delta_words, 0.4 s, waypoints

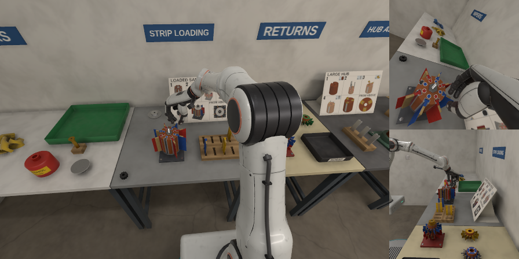R -93 563 653, -5 100 4, -91 -6 42, 17, tips 21 48 177, 34 86 178, 9 85 178, -14 57 88, -31 56 80. Base. Camera 756, 0 69 72, 100 0 0

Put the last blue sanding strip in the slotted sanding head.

R right 135 down 17 near 75 tipnear 1 ccw 26 tipright 3 open 1t500499500i500499500r500500504l502499505 B500500500
